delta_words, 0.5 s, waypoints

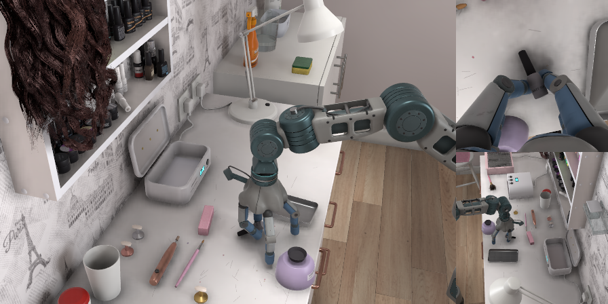R 85 835 933, 0 100 0, 98 0 18, 71, tips 0 -7 156, 26 0 167, 0 83 158, -83 0 158. Camera 1612, 0 54 84, 100 -1 0

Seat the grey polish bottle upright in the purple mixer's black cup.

R right 0 tipaway 0 open 9t500491504i494500498m500501500r500500500
